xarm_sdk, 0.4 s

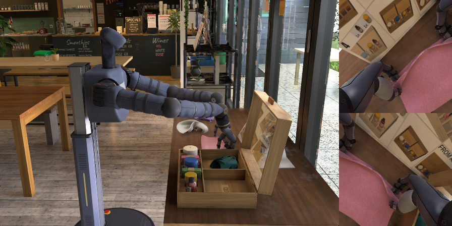R 643 -106 31, -40 -3 -92, 91 7 -40, 23, tips 15 28 124, 24 66 125, 6 66 125, -10 40 65, -22 39 57. L 642 103 30, -40 3 -92, -91 6 40, 24, tips 15 -28 125, 24 -66 125, 6 -66 125, -10 -41 63, -22 -40 57. Base. Camera 470 -1740 743, -6 95 -30, 100 6 -2
right.set_servo_cartesian([642.6, -106.4, 31.4, -156.3, -0.1, 94.1])
right.set_gripper_position(208)
right.move_thumb(15.2, 27.9, 124.4)
right.move_index(23.7, 66.4, 125.1)
right.move_middle(6.4, 66.2, 125.3)
right.move_ring(-10.3, 40.2, 65.4)
right.move_little(-21.7, 39.3, 57.3)
left.set_servo_cartesian([642.2, 103.4, 30.3, 156.2, 0.1, -94.0])
left.set_gripper_position(209)
left.move_thumb(15.0, -27.6, 124.6)
left.move_index(23.6, -66.0, 125.2)
left.move_middle(6.3, -66.4, 125.1)
left.move_ring(-9.9, -41.2, 62.5)
left.move_little(-22.0, -39.7, 56.5)
base.move(0.0, 0.0, 0.0)

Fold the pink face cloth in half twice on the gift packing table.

right.set_servo_cartesian([644.5, -106.2, 33.5, -156.3, -0.1, 94.1])
right.set_gripper_position(201)
right.move_thumb(15.0, 27.8, 124.3)
right.move_index(24.0, 65.6, 125.1)
right.move_middle(6.5, 65.6, 125.3)
right.move_ring(-10.4, 40.3, 65.4)
right.move_little(-20.7, 39.3, 59.0)
left.set_servo_cartesian([644.0, 104.1, 32.5, 156.3, 0.0, -94.0])
left.set_gripper_position(202)
left.move_thumb(15.0, -27.8, 124.7)
left.move_index(23.6, -65.3, 125.0)
left.move_middle(6.6, -65.5, 124.7)
left.move_ring(-9.9, -41.2, 64.9)
left.move_little(-21.1, -39.7, 58.9)
